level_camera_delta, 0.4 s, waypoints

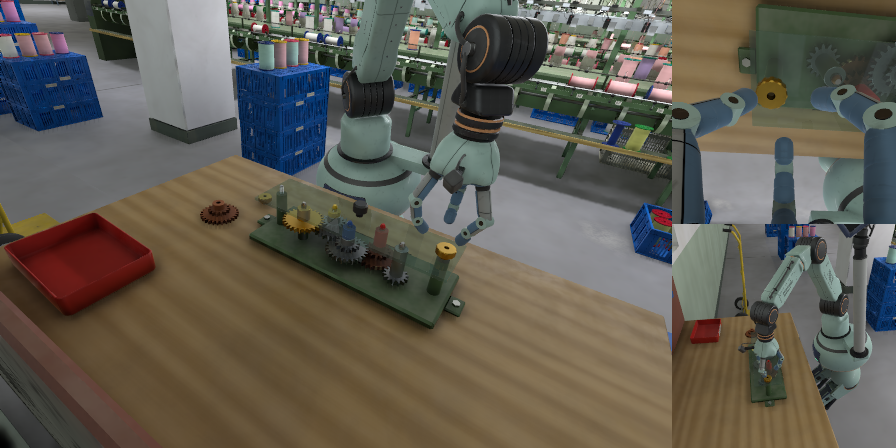R 196 297 462, -1 100 1, -53 -1 85, 50, tips 0 -33 146, 29 16 147, -29 17 146. Base. Camera 446, 4 55 83, 100 -8 0

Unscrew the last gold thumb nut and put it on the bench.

R510516492499507499501t500500500i501500500m499500500 B500500500
